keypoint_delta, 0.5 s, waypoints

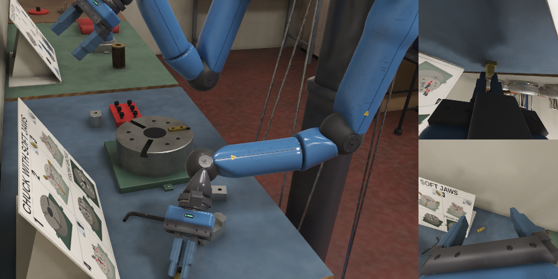R -310 316 1002, -69 64 -33, -64 -32 70, 94. L -20 648 624, -17 64 -75, 98 0 -22, 14. Base. Camera 685, 3 49 87, 100 -6 0

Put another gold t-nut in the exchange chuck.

L492452509491521523517516511 B500500500
